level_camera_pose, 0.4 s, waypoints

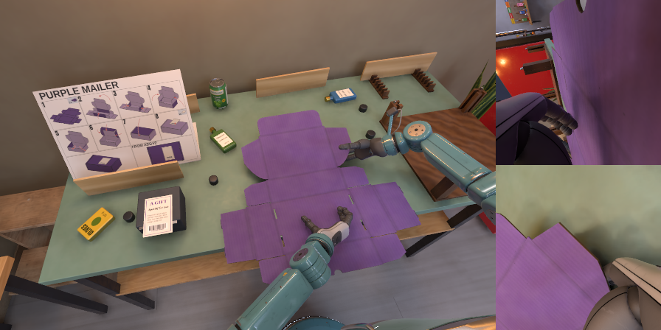R 256 645 512, -99 4 -13, -1 93 37, 96, tips 15 -12 123, 21 99 126, 5 106 126. L 195 704 324, -12 55 83, -98 4 -17, 92, tips 12 7 124, 17 -100 125, 4 -100 126. Base. Camera 1517, -3 81 59, 100 4 0
R564661378401504487499593537096t500500500i500500500m500500500 L549676331488555583402504483092t500500500i500500500m500500500 B500500500

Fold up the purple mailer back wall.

R566655370404504471490587547096i500496500m498504499 L548678331487556582402502482090t507498501i507501501
